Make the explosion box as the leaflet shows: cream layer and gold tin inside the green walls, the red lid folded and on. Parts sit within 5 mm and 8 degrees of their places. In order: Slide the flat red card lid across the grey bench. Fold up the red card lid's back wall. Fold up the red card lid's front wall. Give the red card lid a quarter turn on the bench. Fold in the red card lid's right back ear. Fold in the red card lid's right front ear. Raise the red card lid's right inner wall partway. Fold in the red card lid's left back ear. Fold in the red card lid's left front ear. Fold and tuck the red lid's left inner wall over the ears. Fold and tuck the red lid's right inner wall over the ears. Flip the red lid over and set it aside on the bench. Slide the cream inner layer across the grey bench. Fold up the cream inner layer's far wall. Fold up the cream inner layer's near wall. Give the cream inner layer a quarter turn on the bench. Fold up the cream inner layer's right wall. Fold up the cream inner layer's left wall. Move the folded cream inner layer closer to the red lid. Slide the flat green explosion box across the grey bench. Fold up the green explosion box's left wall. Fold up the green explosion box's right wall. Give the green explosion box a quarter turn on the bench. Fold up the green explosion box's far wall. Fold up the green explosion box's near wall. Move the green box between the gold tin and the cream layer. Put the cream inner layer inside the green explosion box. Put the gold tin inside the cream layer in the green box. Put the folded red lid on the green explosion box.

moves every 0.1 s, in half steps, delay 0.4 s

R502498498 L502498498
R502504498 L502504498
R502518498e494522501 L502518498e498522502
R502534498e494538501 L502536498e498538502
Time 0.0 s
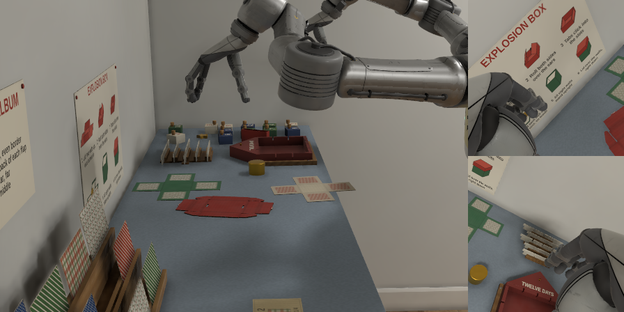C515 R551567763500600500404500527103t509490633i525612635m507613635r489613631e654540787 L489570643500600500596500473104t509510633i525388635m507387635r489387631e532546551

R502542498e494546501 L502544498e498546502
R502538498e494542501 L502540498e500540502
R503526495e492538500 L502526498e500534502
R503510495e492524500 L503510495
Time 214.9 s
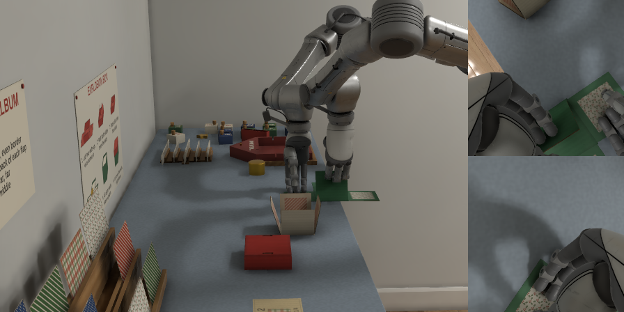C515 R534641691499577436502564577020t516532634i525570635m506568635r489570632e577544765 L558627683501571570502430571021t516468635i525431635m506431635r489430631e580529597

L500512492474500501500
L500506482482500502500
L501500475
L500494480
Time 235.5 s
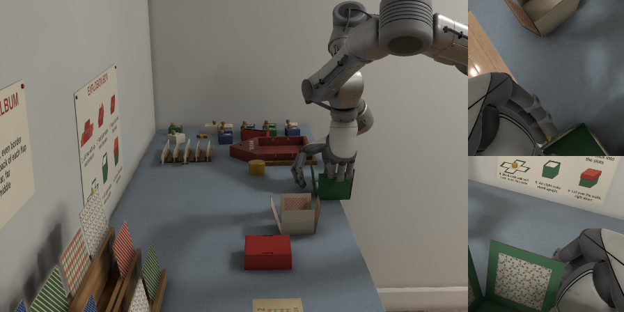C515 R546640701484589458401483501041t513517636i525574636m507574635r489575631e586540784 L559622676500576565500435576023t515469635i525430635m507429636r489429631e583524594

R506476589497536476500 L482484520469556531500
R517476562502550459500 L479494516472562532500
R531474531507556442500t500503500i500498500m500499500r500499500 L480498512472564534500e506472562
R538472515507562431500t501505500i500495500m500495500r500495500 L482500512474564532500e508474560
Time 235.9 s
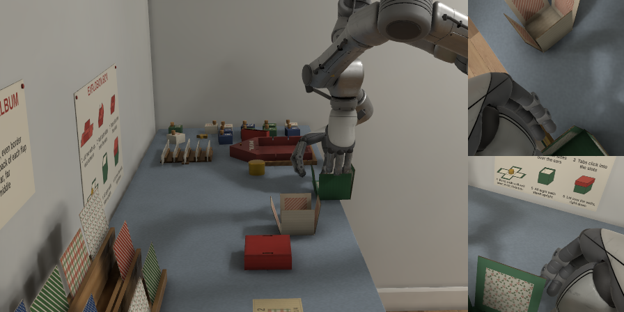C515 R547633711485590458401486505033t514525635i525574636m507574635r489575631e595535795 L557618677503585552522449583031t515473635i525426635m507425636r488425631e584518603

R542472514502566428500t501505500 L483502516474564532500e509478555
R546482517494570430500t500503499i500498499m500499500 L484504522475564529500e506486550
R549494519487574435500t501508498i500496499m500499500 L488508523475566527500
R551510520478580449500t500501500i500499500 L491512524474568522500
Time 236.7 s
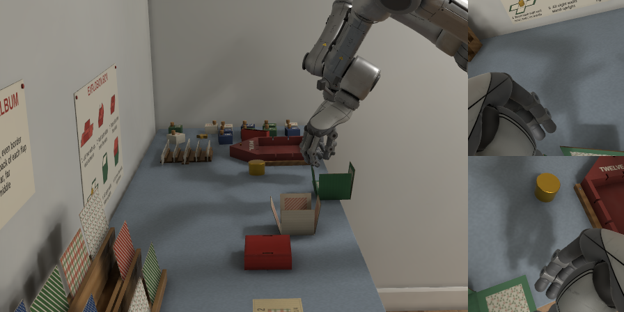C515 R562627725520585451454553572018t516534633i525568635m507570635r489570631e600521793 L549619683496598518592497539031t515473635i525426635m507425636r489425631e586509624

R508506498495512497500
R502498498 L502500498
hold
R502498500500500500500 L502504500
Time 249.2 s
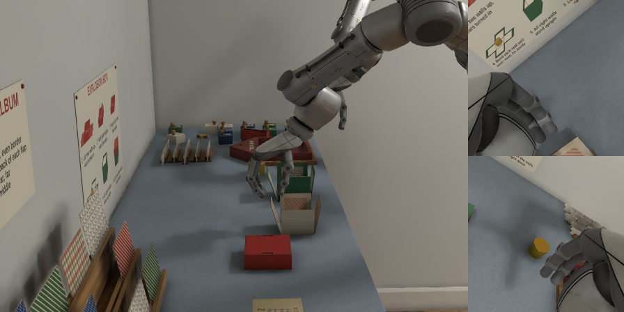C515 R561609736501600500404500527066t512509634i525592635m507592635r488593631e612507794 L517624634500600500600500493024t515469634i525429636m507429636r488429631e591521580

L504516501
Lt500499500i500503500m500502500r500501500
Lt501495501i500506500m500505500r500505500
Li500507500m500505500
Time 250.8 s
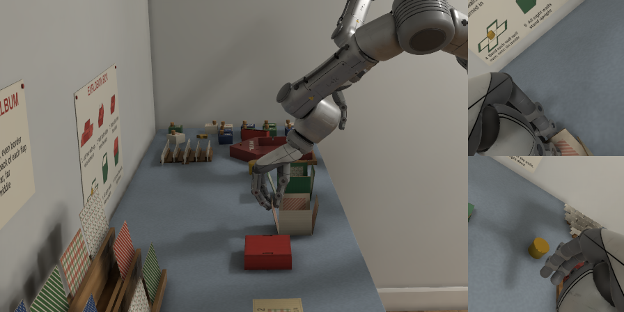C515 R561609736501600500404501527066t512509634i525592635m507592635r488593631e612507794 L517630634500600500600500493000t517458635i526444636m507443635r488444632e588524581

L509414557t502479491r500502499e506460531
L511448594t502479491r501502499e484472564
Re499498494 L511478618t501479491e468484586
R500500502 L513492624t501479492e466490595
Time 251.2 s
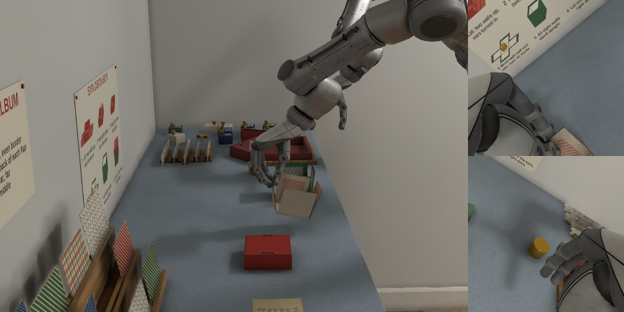C515 R561609735501600500404500527066t512509634i525592635m507592635r488593631e612507794 L517612635499600500600500493000t517457634i524444636m506444634r488447631e595515579

L515498624t501479492e465496601
L515500624t501479492e470502602
L515500624t501479491m500502499e473506601
L514498620t501479491e479510598
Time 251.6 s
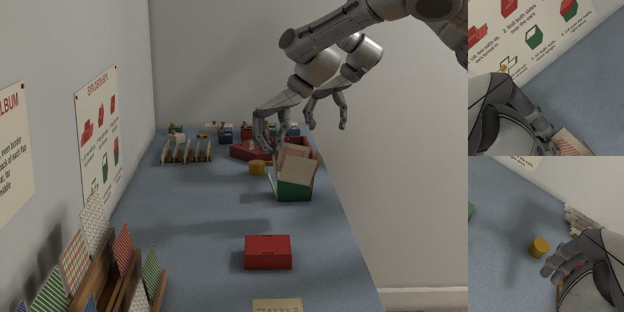C515 R561610736501600500404501527066t512509634i525592635m507592635r488593631e612506793 L519602658500600500600500493000t517457634i524444636m506444634r489447631e591510594

L512498600t501479491
L511500575t500479492
L507498537t500480492
L504498511t500480492m500502500r500503498
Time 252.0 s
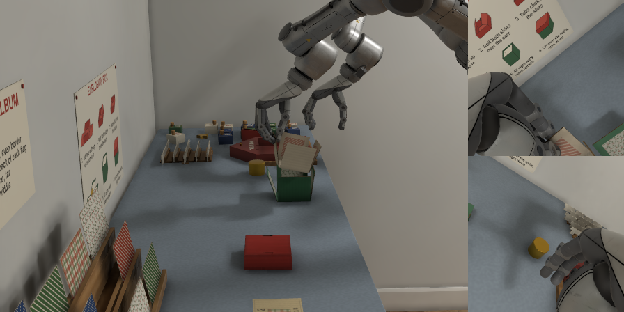C515 R561609736501600500404500527066t512509634i525592635m507592635r488593631e612506793 L521603680500600499600500493000t517457634i524444636m506444634r489447631e586510615

Lt500479491
Lt500479491
Lt500479491r500502499
Lt500479491
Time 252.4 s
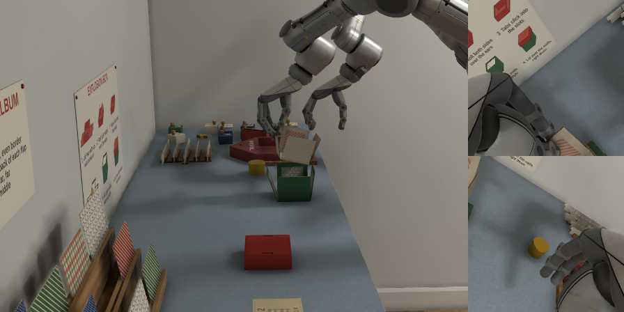C515 R561610736501600500404501527066t512509634i525592635m507592635r488593631e612506793 L523603694500600499600500493000t517457634i524444636m506444634r489447631e585511624

L504506497502504502500t500480491
L507520496505514503500t499480492
L509540496505518503500t499480492
L511554496503510505500t499479492
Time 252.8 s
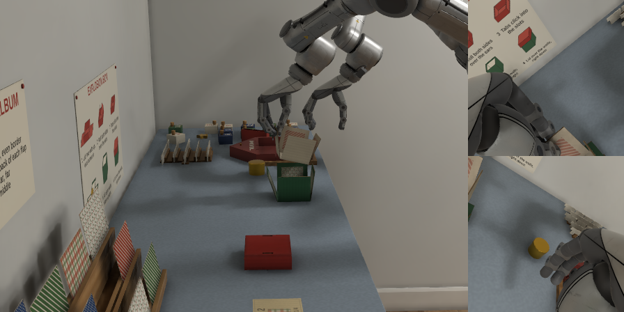C515 R561610736501600500404501527066t512509634i525592635m507592635r488593631e612506793 L523603694500600500600500493000t517456634i524444636m506444635r489447631e585511624

L510562498502502508500t499479491
L508560500502500508500t499479491
L506556499t499479491e487526529
L504552497500500502500t499480491e487528525
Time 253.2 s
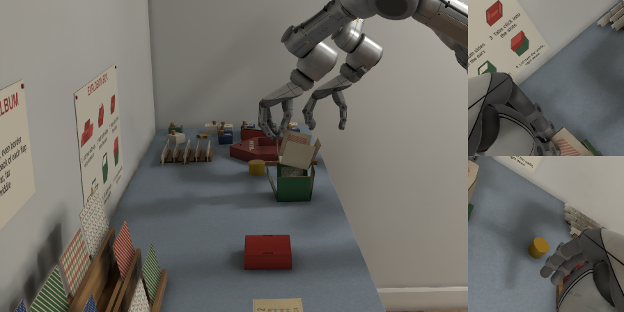C515 R561610736501600500404500527066t512509634i525592635m507592635r488593631e612506793 L524609694498600502599502484000t517457634i523444636m506444635r489447631e583514622

L499544496500500500500t499480491
L496536499499500496500t499480491
L491526498498500492500t498479492
L493520497500500490500t498479492i499514495
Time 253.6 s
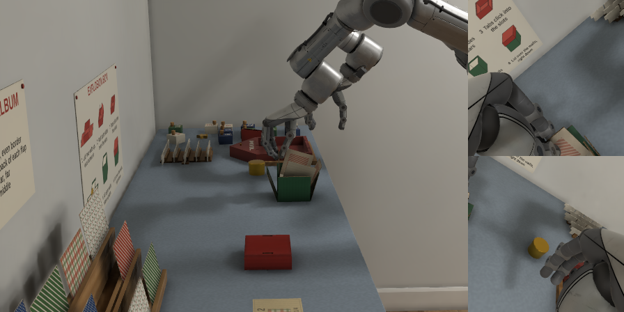C515 R561610736501600500404501527066t512509634i525592635m507592635r488593631e612506793 L524621694494600503599506484000t517457634i524444636m506444635r489447631e581518627

L494512499500500492500t498479492
L498508498501500494500t498479492
L500502498t498479491i496511495
Lt498478491i496509496
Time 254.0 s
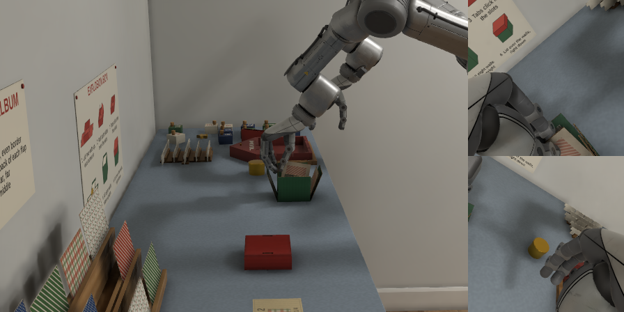C515 R561610736501600500404500527066t512509634i525592635m507592635r488593631e612506793 L523629694498600502599502484000t517457634i524444636m506444635r489447631e579524627

L502498498t499489496i498505498m500501499r500502499
Lt500501500i501501500m500501500r500499500
Li501501500m500499500
Lt500501500i501501500r500499500
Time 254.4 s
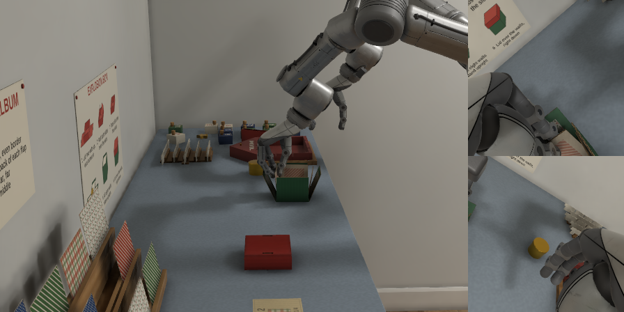C515 R561610736501600500404500527066t512509634i525592635m507592635r488593631e612506793 L522630694502600502599498484000t517457634i526445636m506444635r489445632e578526627

Lt500501500i501500500m500498500r500499500
Li500499500m500498500r500498500
Lt499504500i500494501m500495500r500495500
Lt499506499i499489500m500494500r500492500
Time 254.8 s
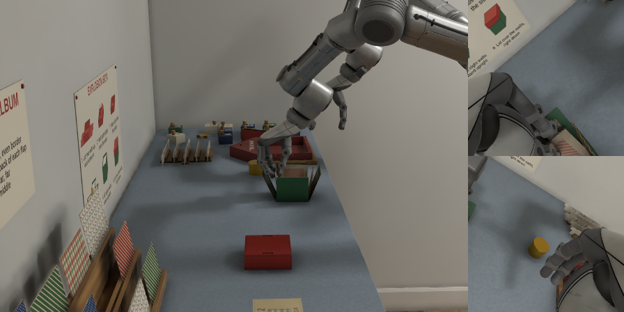C515 R561610736501600500404501527066t512509634i525592635m507592635r488593631e612506793 L522631694502600502599498484000t517460635i527444636m506443635r489444632e578526627

Li499489499
Lt500501500i499493499
Lt500498500i499499499
hold
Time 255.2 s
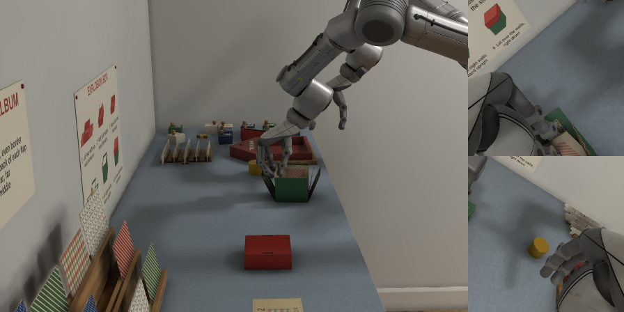C515 R561610736501600500404501527066t512509634i525592635m507592635r488593631e612506793 L522631694502600502599498484004t516462635i526444636m506440635r489441631e578526627

hold
Lt500499500i500501500
hold
hold
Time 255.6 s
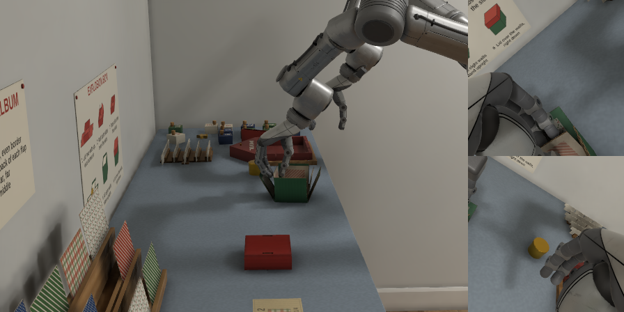C515 R561610736501600500404501527066t512509634i525592635m507592635r488593631e612506793 L522630694502600502599498484012t516464634i525435636m506437635r489436632e578526627

R469510506500494502500 L502490498
R433520513500490502500 L502478498
R400524522498486500500 L502460498
R381520528498482500500e471534500 L502448498
R371516530498480502500e466536493 L502440498
R371518530501480504500e457544490 L502444491t500502500i500498500m500498500r500498500
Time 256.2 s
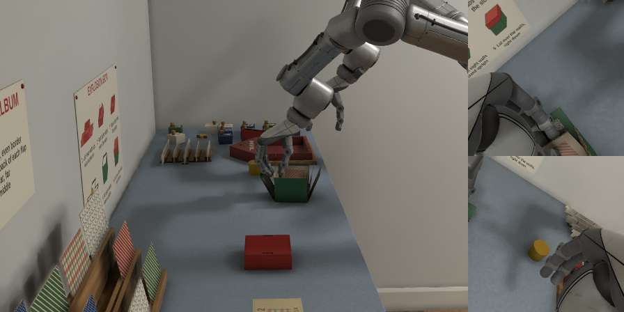C515 R554612737500600500403500523066t512509634i525592635m507592635r488593631e610509794 L522629694502600502599499484011t516463634i525436636m506436635r489436632e578525626

R379536528501482504500e449560488 L499466464500498498500t499505500i500494500m500494500r500494500
R393558526498484502500e444572485 L494490432t499509500i500491500m500491500r500491500
R422568516498488502500 L492504398500496500500t498511500i500489500m500489500r500489500
R451562510499492504500 L490502378t498511500i500489500m500489500r500489500
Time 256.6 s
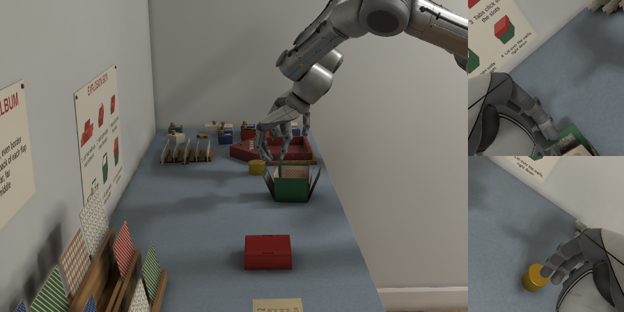C515 R526617744501600500400501508066t512509634i525592635m507592635r488593631e603516793 L522617692502600502599499484012t516464634i525435636m506436635r489435632e580519622

R478536504 L492498371500496500500t498511500i500489500m500489500r500489500e519496411
L492498371498494500500t498511500i500489500m500489500r500489500
L492496371t498511500i500489500m500489500r500489500
L490500371498496500500t498511500i500489500m500489501r500489500
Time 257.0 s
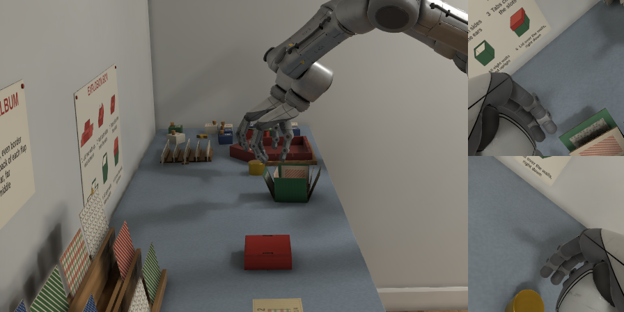C515 R512629747501600500400501501066t512509634i525592635m507592635r488593631e594528790 L520617675502600502599499486034t514474634i525424636m506424635r489423632e583517608

L488500370498494500500t498511500i500489500m500489501r500489500
L489500372t498511500i500489500m500489500r500489500e532516418
L491498373498496500500t498512500i500489500m500489500r500489500e536526415
L491498373498496500500t498512499i500489499m500488499r500489500e539542409
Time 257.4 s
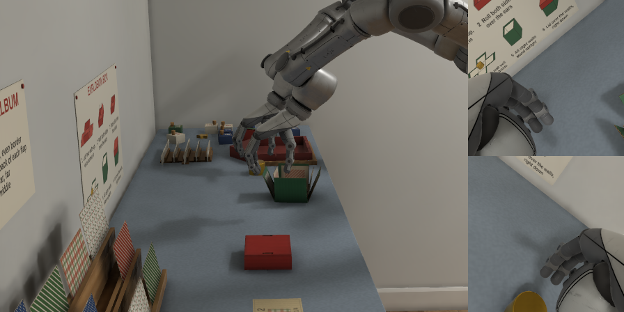C515 R511631747500600499400500500066t512509634i525592635m507592635r488593631e594530790 L518617648501600502599499489061t512487634i525410636m506410635r489410632e589517588

L490500371500494500500t498511499i500490500m500488500r500489499e540544416
L490506371500494502500t499510498i500489498m500489499r500489498
L493528383t499510496i500490496m500489497r500489496
L494550397498496500500t499508496i500493496r500492497
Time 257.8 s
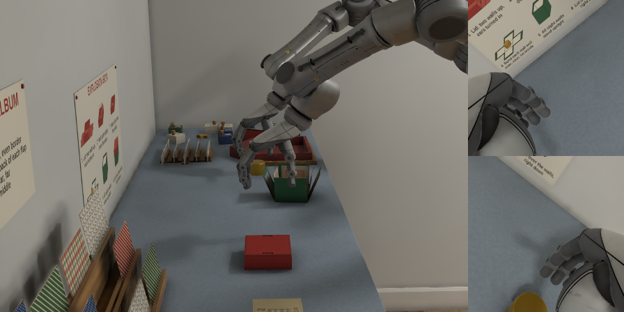C515 R511631747500600499400500500066t512509634i525592635m507592635r488593631e594530790 L515617622501600501600499492090t510502634i525396636m507396636r489396632e597522570

L493560426t499505497i500493496
L497556456
L500534482i500496497
Li500496497
